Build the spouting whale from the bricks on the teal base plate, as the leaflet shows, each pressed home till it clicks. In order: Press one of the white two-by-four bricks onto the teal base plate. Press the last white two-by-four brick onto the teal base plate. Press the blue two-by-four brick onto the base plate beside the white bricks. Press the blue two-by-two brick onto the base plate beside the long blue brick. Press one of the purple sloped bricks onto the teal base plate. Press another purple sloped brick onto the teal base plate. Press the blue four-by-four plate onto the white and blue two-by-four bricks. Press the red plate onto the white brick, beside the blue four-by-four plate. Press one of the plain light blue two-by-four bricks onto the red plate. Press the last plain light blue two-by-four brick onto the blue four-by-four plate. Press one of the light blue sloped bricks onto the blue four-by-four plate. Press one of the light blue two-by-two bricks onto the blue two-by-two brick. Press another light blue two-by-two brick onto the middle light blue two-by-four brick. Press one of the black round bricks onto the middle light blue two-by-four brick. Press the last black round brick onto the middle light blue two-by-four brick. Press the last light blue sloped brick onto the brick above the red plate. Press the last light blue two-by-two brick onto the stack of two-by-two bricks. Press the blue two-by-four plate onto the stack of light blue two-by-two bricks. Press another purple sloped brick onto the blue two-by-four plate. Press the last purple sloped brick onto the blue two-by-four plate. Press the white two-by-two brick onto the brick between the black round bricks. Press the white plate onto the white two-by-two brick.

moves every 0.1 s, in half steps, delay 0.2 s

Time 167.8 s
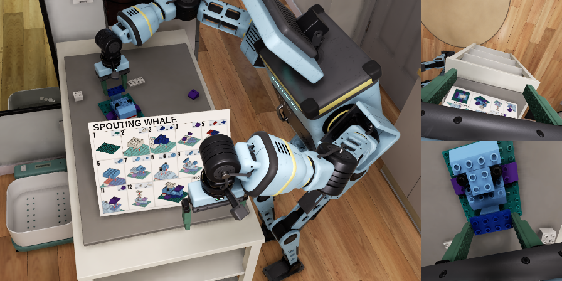C547 R430796579500600500414500449062e492727623 L516725399500600500405500469110e581704423

R503520499
R500534500
R500532500
hold
hold
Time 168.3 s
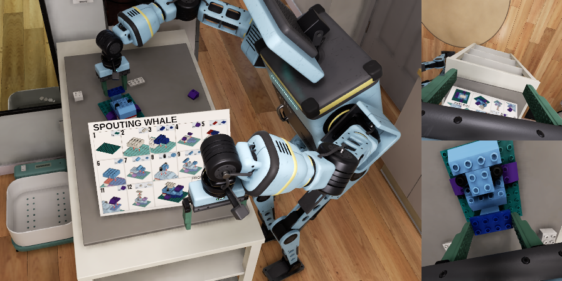C547 R430797579499600500414499449062e492728623 L516725399500600500405500469110e581704423

hold
R500518500
R500506500501500498510
R500502500
R500496500
hold
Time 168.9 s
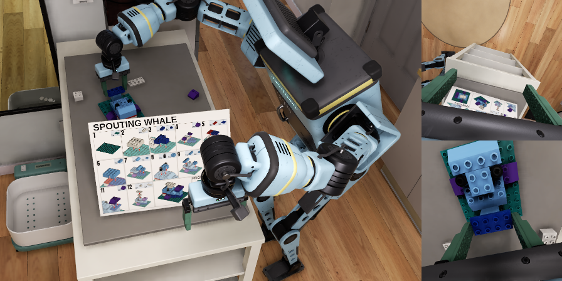C547 R430797579500600500414500449071e492728623 L516726399500600500405500469110e581704423

hold
hold
hold
R511476502500486500500
R526454505500470500471
